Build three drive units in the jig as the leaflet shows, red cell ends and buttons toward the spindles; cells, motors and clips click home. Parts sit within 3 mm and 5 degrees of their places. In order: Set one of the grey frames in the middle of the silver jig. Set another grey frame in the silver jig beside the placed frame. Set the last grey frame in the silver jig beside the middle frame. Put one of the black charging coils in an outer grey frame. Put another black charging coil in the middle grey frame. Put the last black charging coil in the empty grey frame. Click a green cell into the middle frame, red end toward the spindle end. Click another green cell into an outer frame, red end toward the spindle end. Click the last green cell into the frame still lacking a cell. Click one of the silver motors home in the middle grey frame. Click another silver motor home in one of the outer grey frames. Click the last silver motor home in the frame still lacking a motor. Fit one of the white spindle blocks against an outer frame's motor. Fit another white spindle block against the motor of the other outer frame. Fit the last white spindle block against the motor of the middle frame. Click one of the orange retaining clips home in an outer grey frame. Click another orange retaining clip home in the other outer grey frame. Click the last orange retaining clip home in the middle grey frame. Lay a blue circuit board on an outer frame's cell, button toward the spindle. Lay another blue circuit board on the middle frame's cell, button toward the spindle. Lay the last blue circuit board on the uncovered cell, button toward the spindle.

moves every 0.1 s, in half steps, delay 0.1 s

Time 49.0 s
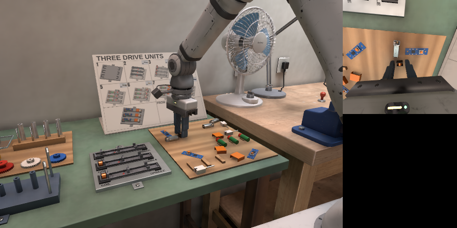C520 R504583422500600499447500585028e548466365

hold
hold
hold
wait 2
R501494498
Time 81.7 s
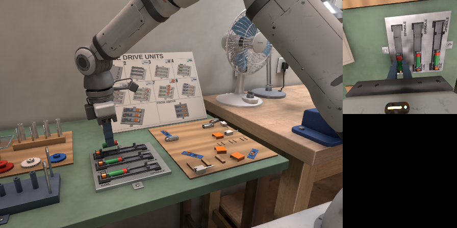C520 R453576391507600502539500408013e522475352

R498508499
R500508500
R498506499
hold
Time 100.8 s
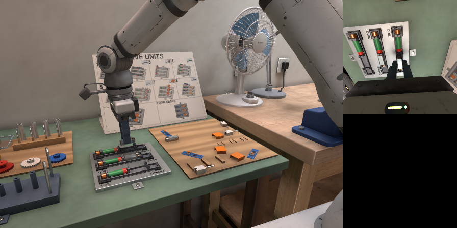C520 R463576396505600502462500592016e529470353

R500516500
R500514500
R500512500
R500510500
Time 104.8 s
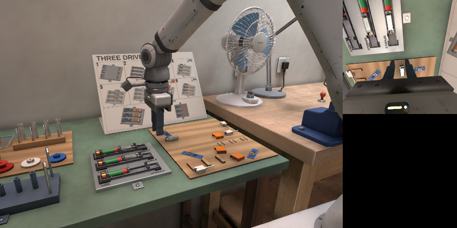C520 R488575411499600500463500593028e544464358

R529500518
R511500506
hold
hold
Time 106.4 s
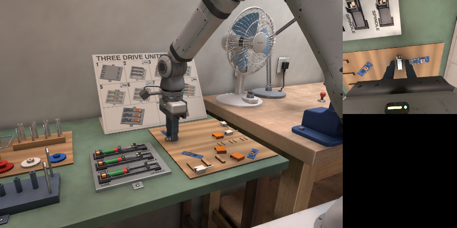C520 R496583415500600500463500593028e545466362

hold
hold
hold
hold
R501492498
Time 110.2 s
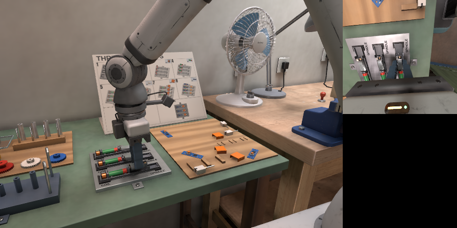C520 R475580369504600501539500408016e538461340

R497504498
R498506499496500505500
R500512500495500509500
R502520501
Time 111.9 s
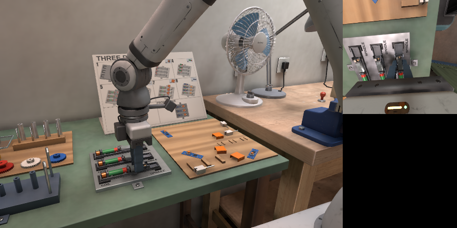C520 R475582369500600500539500408016e538461341

hold
hold
hold
hold
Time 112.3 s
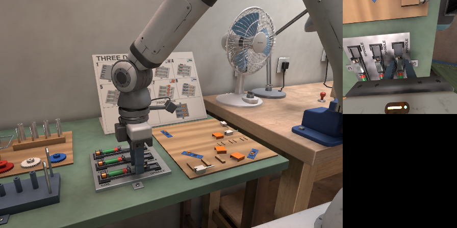C520 R475582369500600499539499408028e538461341

hold
R500492500
R500482500
R506470499
R518466499
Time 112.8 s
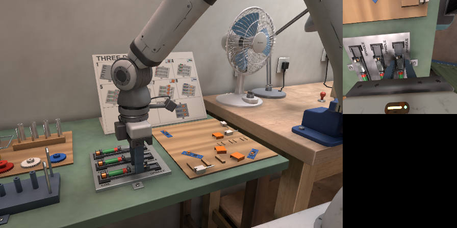C520 R475580369499600499539499408028e540460340

R547474501
R580488501
R610496502501498498500
R627498502
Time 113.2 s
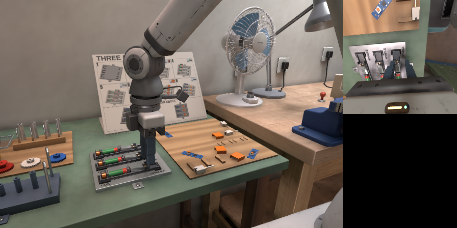C520 R484575369499600499539499408028e548456338

R623500501500498500500
R604500500500498500500
R568500500
R536500500501498498500
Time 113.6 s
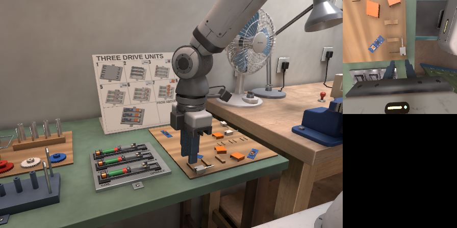C520 R509575370499600499540500408028e564451333

R513500503
hold
R500500500
hold
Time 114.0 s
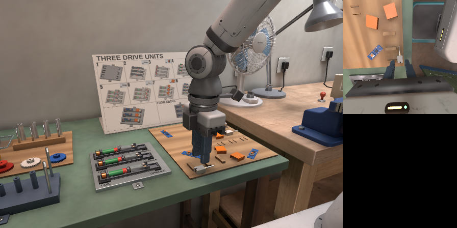C520 R514575370499600500541500409028e567451331

R500502500
R502508501
R504518501
R503524500500502500500
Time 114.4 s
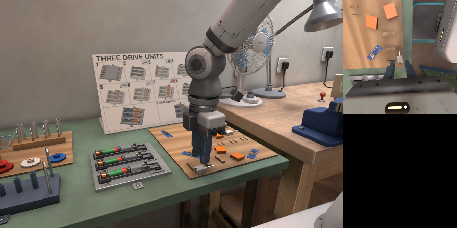C520 R514576370499600500541500409028e567451332

R503526500
R502524501
R502518501
R500510500
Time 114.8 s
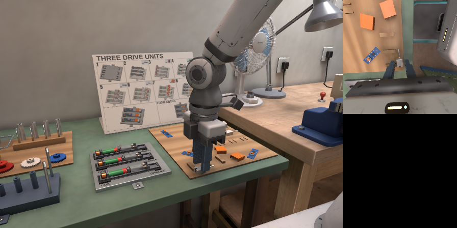C520 R515581370500600500540500408028e563452334

R500506500
hold
R500502500
R500500500500500500472
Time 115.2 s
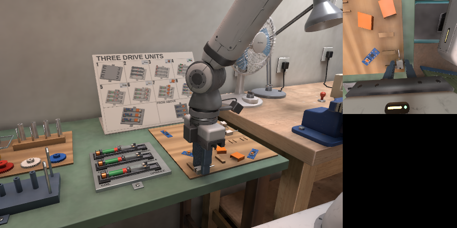C520 R515583370500600500540500408028e562452335

hold
hold
hold
hold
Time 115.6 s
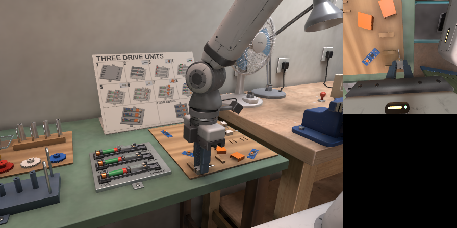C520 R515583370500600500540500408017e562452335

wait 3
R500492500
R498482499
R496466499
R487458500500500497500
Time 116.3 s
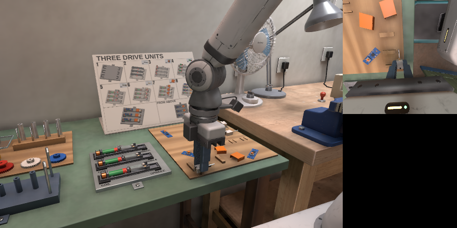C520 R514581370499600500540500408017e563452334

R461464505496500495500
R428480508495502491500
R399492513494502488500
R389498513493502487500
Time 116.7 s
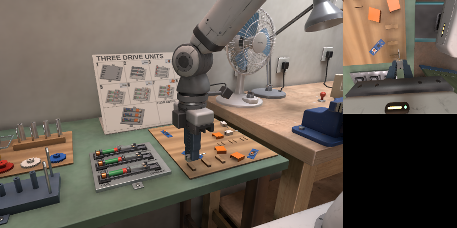C520 R506574371503600498540497408017e561452334

R403504511493502489500
R428508508495502494500
R462508503
R487508500500500500500
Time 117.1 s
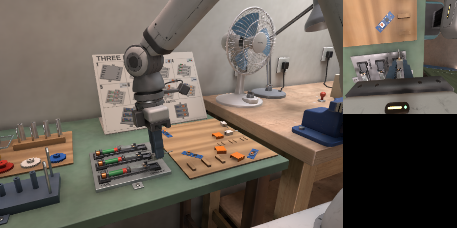C520 R485575373512599493538489408017e542460342

hold
hold
hold
R499504502
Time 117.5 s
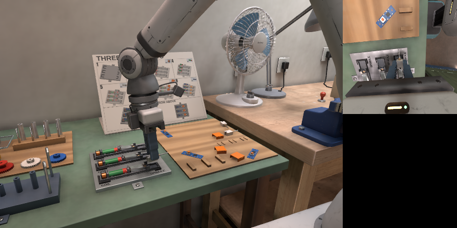C520 R484576373512599493538489408017e542460342

R499508502
R499510502
R502506501
R502504501
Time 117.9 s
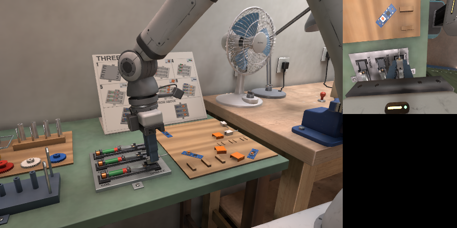C520 R484578373512599493538489408017e541460343

R499502502502500501500
R499506502508500503500
R501510498514500505500
R501512498514500505500
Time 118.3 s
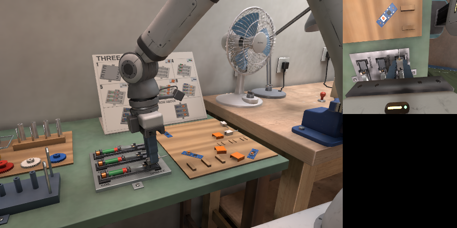C520 R484579374510599497538493408017e541460343

R498510499509500505500
R498506499506500502500
R498502499503500502500
R500504500497500510500
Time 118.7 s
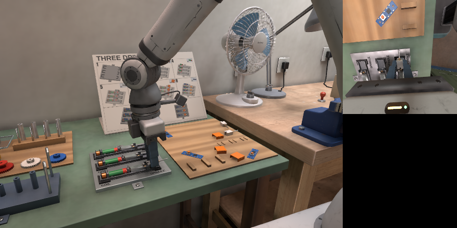C520 R484581373507600503538500408017e542460341

R502508501493500515500
R502506501494500511500
hold
hold
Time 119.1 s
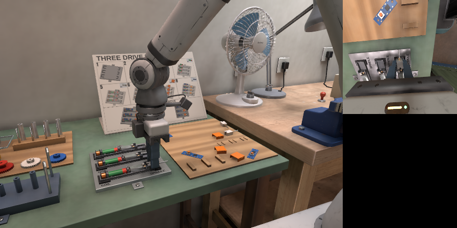C520 R484582373500600500538500408017e544459341

R501500498500500500512
hold
hold
hold
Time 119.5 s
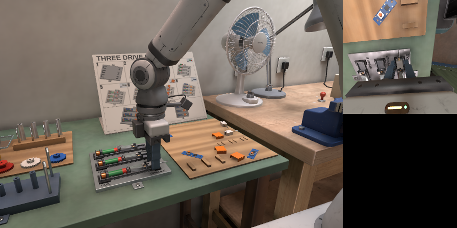C520 R484582373500600500538500408028e544459341

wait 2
R500492500
R500484500
R505474504
R513468510
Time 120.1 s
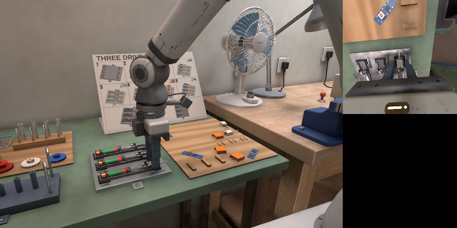C520 R484580373500600500538500408029e545458341

R534476529500498500500
R559490548
R583498569500496500500
R599498582
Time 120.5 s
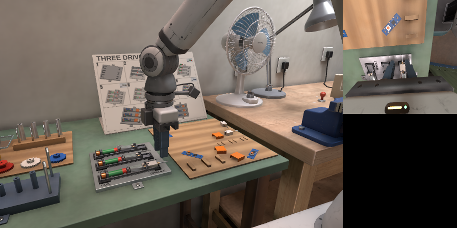C520 R491576379500600500539500408029e551456341

R607500588500496500500
R608500589
R607500588501496498500
R607498588501496498500
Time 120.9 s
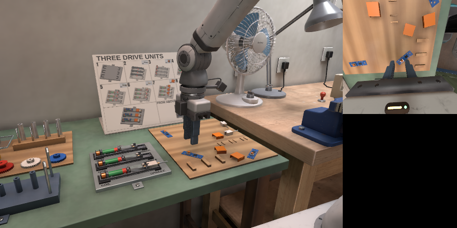C520 R513575397499600499541500409029e559455346

R607500590501496498500
R605500589501496498500
R596500579
R580500567501498498500
